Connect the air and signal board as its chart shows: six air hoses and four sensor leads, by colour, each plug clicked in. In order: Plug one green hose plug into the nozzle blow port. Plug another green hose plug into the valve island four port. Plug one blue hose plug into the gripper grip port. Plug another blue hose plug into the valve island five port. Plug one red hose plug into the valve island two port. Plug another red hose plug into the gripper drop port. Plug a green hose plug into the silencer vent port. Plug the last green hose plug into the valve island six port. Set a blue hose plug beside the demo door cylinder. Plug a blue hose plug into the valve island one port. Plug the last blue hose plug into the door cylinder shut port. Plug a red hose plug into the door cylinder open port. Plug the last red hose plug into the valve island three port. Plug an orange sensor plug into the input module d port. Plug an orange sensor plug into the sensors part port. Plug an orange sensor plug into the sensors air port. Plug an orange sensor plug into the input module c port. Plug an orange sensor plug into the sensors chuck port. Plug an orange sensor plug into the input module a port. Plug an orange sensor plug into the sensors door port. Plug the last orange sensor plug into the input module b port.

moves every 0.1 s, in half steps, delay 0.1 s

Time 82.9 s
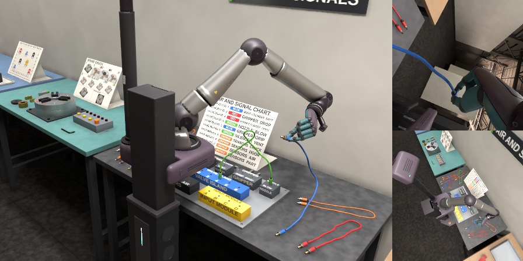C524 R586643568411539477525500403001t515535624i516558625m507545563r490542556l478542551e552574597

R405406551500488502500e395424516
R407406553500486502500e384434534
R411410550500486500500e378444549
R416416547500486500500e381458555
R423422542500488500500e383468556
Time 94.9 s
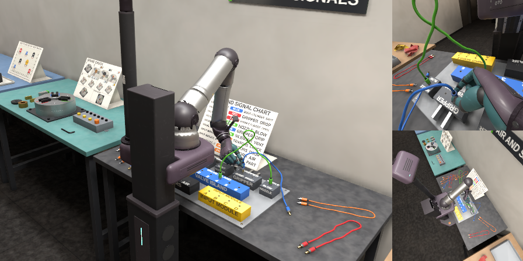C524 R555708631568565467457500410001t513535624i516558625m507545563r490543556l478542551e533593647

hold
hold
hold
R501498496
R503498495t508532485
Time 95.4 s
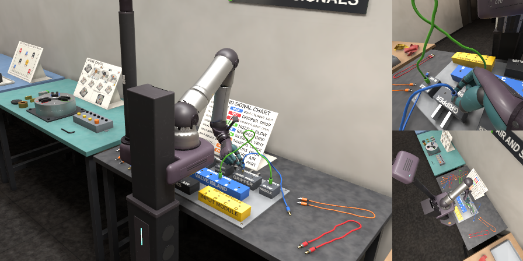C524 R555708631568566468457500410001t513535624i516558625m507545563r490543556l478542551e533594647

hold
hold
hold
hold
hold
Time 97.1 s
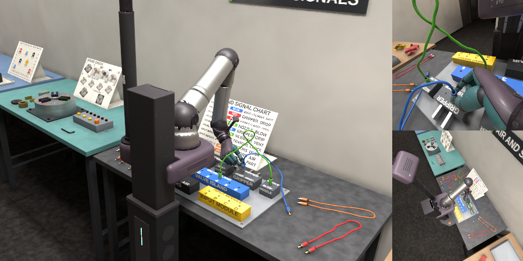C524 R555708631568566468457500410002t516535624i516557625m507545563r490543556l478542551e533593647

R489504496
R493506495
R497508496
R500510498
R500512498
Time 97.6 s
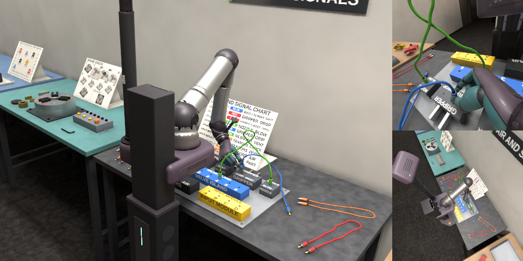C524 R554709631568566468457500410002t516535624i516557625m507545563r490543556l478542551e533594648

R500514498
hold
hold
hold
hold
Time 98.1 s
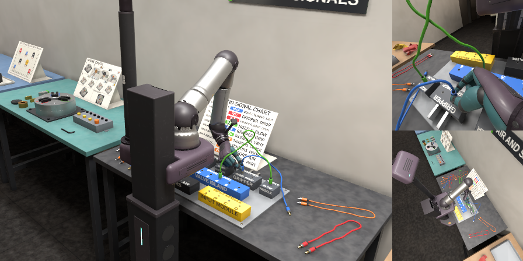C524 R554711631568565468457500410002t517535624i516557625m507545563r490543556l478542551e533596649

R506506497
R508508499
R508512499
R506516501t501532485
R504518501
R505520503
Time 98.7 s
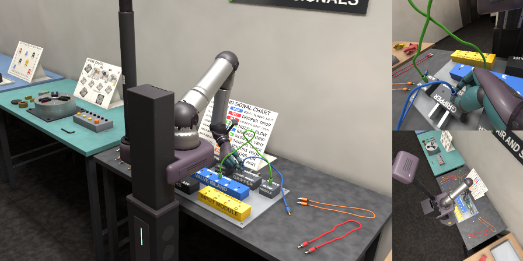C524 R554712631568565467457500410001t517535624i516557625m507545563r490543556l478542551e533597649

R507522503
R507524503
R505520503
R505522505
hold
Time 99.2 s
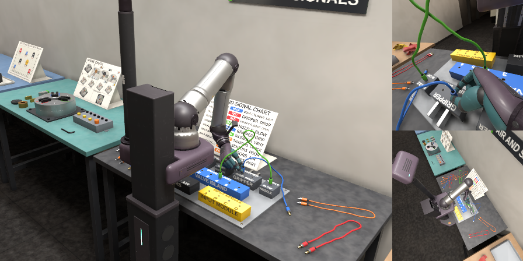C524 R555714631569565467457499410001t517535624i516558625m507545563r490543556l478542551e534599650

hold
R506512501
R506506499
R506504499
hold
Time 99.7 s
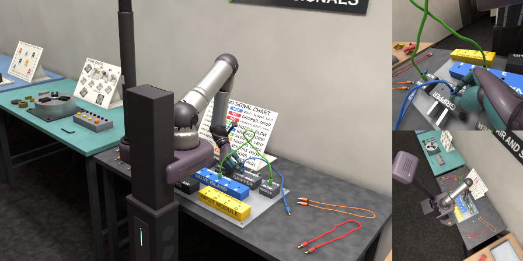C524 R554714631569565467457499410001t519536624i516558625m507545563r490543556l478542551e534600650

Rt501531485
R504506499
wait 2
R504498497
R503494495
R503492495
hold
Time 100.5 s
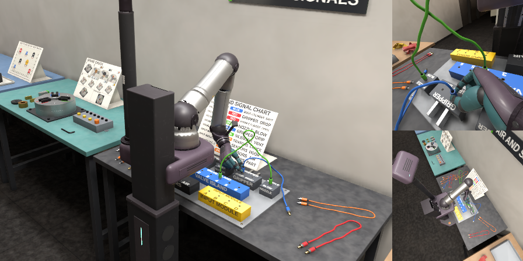C524 R555714631568566467457500410001t518536624i516558625m507545563r490543556l478542551e534599650

hold
hold
R500498498
hold
hold
hold
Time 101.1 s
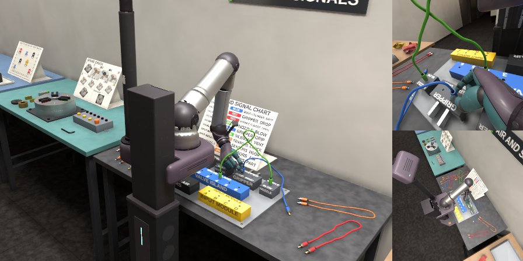C524 R555713631568566468457500410001t517535624i516559626m507545563r490543556l478542551e534598649

Rt503527488i505472487
Rt501512496i502488496
Rt500499500i500501500
Rt500497500i500502500
R499500496t500496500i500504500
Rt499493500i499507499m500498503r500499504l501498502
Ri499506499m500499503r500499503l501497503
Rt499497500i500503500m500499507r500498506l500498505
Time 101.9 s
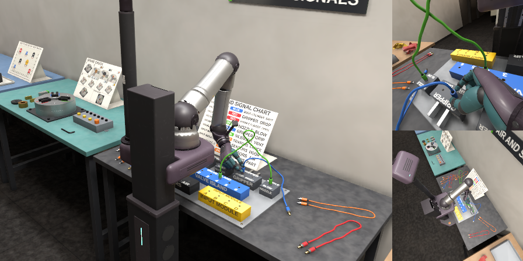C524 R555713631568565468457500410011t516529624i515565625m507544565r490542558l478540552e534598649

R500498498m500500505r500499504
R492484501t499500500i500499500l501500502
R483466507m500500502r500500502l501500502
R471436510m500500502r500500502
R468408513m500500502r500500502l500500502
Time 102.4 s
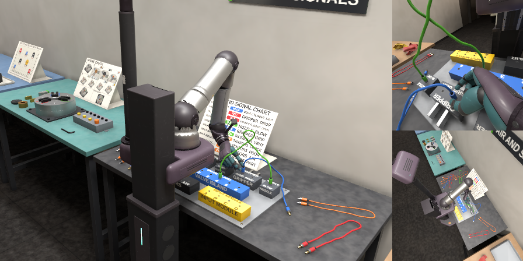C524 R553710632568566468457500410013t515527624i515566625m507543571r490541563l479539557e533596649

R473384510m499500502r500500502
R484370504m499500502l500500502
R494364499m500500502r500500501
R499362496
R505370491499494504500
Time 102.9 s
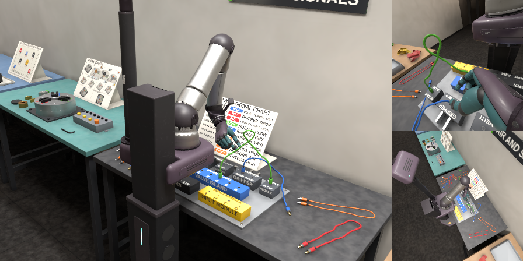C524 R549685634568566468457500410013t515527624i515566625m506543574r490541565l478539560e526577639

R510384484500486512500
R520420473499478518500
R529456463498470525500
R534482456494466527500
R537492454492464528500
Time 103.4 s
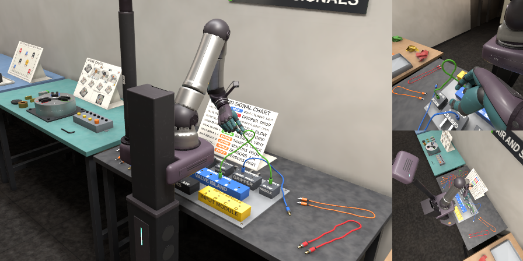C524 R552667630564573477470496405013t515527624i515566625m507543574r490541566l478539560e520561621

R537496454492462528500
R537496454492462526500
R537496454490462526500
R537496454488462524500
R537498454488460524500
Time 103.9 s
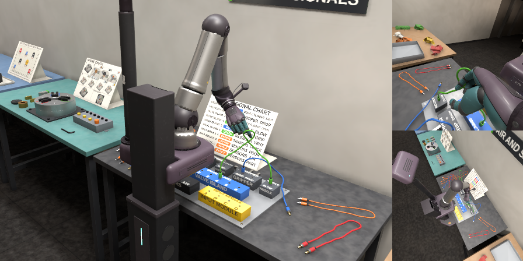C524 R560666621553584488499486401013t515527624i515566625m507543574r490541566l478539560e518555610

R536498456487460522500
R536498456487460522500
R534496458485460521500
R536496458485460521500
R536496458485460519500
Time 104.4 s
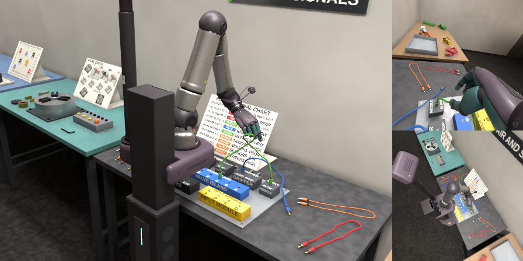C524 R567666613541591493531479407013t515527624i515566625m507543574r490541566l478539560e515552601

R534498458485460519500
R532498459485460519500
R534498460485458519500
R534498460484458517500
R534498460484458517500
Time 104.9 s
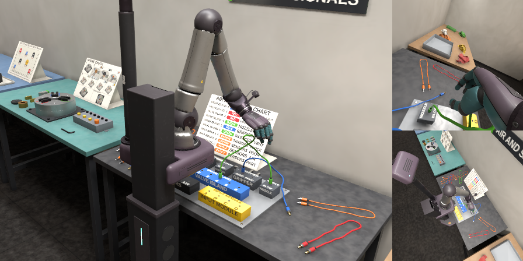C524 R574666604529595493560476424013t515527624i515566625m507543574r490541566l478539560e511549594

R532498461484460517500
R532498461484460517500
R533498463484460517500
R535500462484460517500
R535502462482460517500
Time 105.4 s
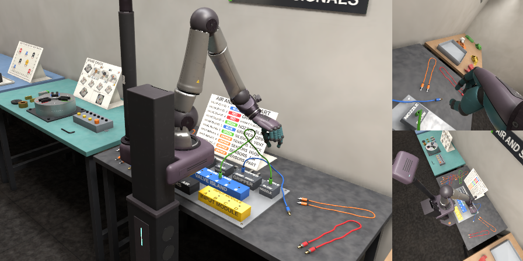C524 R581666596519598489583478448013t515527624i515566625m507543574r490541566l478539560e507548589

R533510463482460517500
R533522463482460515500
R533538463480460515500
R533552463480460515500
R533562463478460515500
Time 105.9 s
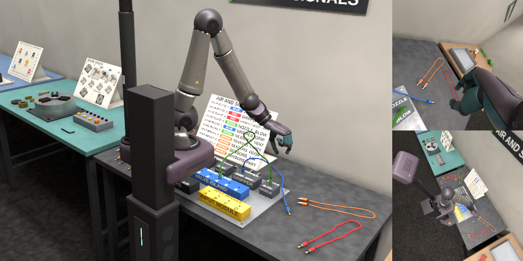C524 R588671588511597480596484477013t515527624i515566625m507543574r490541566l478539560e510548587

R533570465478460514500
R531576465478462514500
R528582469477462512500
R524594472475462510500e610560475
R523608476475464508500e619576472
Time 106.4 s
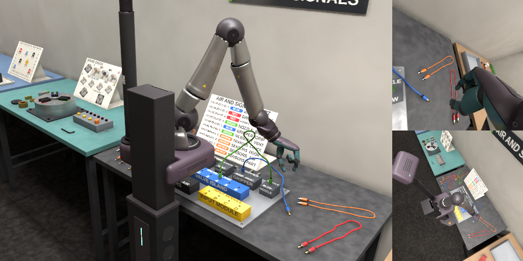C524 R595686580508594467600494507013t515527624i515566625m507543574r490541566l478539560e529555586

R515616481479470507500
R509616491486478504500
R501604496492486501500
R498588498
R498566498
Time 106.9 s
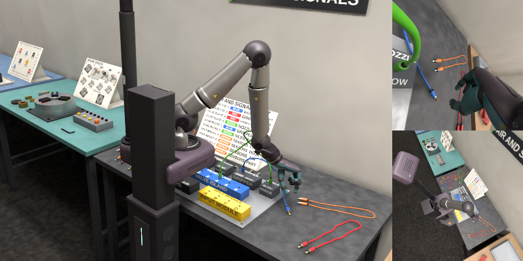C524 R598710577511590457597500526013t515527624i515566625m507543574r490541566l478539560e553573582

R498548498
R498530500
hold
hold
hold
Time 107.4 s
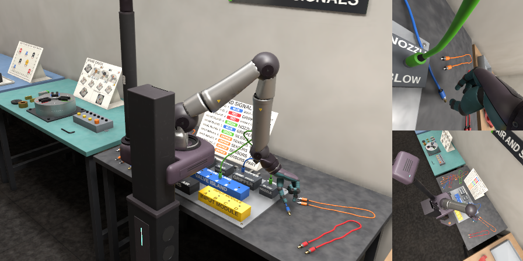C524 R598718577512589457597500526013t515527624i515566625m507543574r490541566l478539560e561583582

hold
R498498498
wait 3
R496508501500508500500t500502500i500498500
R496518501498514500500t501507498i501493498m500500499r500500499l501501499
R498528502496524501500t500503499i500497499m499500500r500499500l501500500e519530531
R500530502496530499500t500508498i501492498m500500498r500500498l500500498
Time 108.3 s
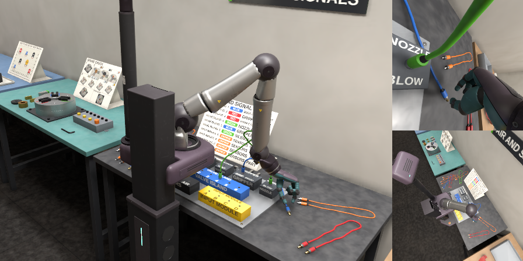C524 R597720577509589456598500521007t516531623i516562624m507543573r490541565l479539559e562584583

R498532502496530499500t500499501i500501501m500500501r500500501l500499500
R498532502496524499500t500505499i500496499m500500499r500500499l500500499
R498530500498516500500t500495502i499506502m500500501r500500502l500500501
R498524500498508500500i499505501r500500501
R498518498
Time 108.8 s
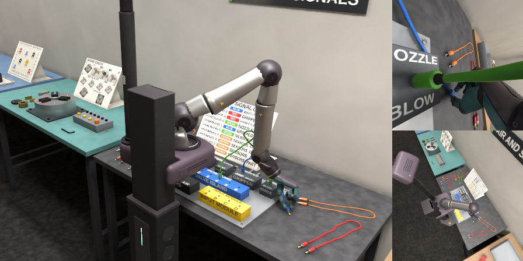C524 R597727578502588453600500504005t515532624i516562625m506543573r490540565l478539559e566592590

R498514498
hold
hold
hold
Rt499506500i500496500
Rt500506500
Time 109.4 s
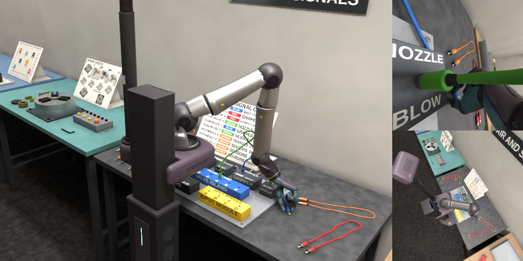C524 R597729577501588452600500503010t515529625i515565625m506543574r490540566l478539560e567594591

Rt500506499i500495500
Rt501506499i501495500
Rt501504499i501497499
Rt501509497i502491497m500500498r500500498l501501498
R498500500t501515495i502485494m500500497r500500497
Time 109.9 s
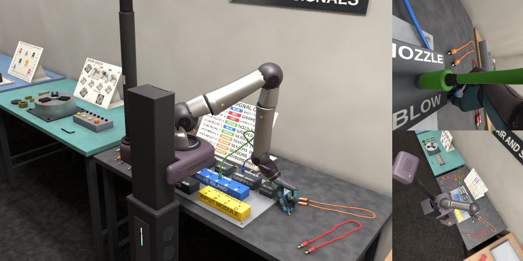C524 R597729577501588452600500503002t515535625i516561626m506543574r490540566l478539559e567594591

Rt501512496i502488496m500500497r500500497l501501497
Rt501507498i501493498m500500497r500500497
Rm500500497r500500497l500500498
Rm500500497r500500497l500500498
Rm500500497r500500497l500500498
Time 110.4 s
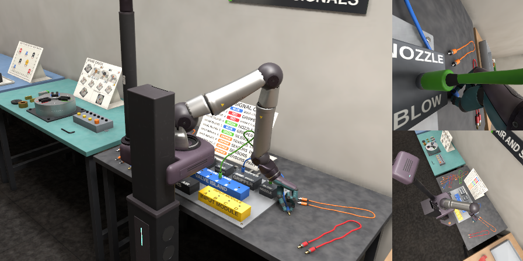C524 R597729577501588452600500503002t515535624i516560625m507543569r490540561l479540556e567594591

hold
Rm500500497r500501498l500501498
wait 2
Rt500507498m500501499r500501499l500501499
hold
R498500500
hold
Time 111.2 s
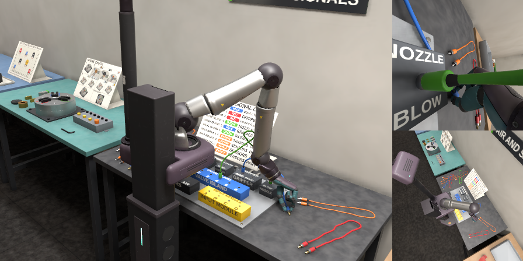C524 R597729578501588452600500503002t515535624i516560625m507544564r490542557l478542552e567594591

hold
R498480498t501511497i501490497r499501499
R498456498i502489496m500500499
R500418498t501512496i502488496l500500499
R498390498500502500500e433398496
R498370498500506500500e413382499
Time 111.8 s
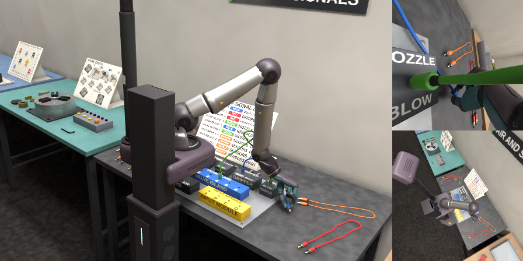C524 R597723578501588452600500503002t515535624i516560625m507545563r490543556l478542552e564588591

R494362499500510500500e395380502
R493358497500514500500t501513496i502487496
R493356497500518500500t502516495i503485495
R491356497500522500500t502519493i503482493
R491358497500526500500t502521492i503479492
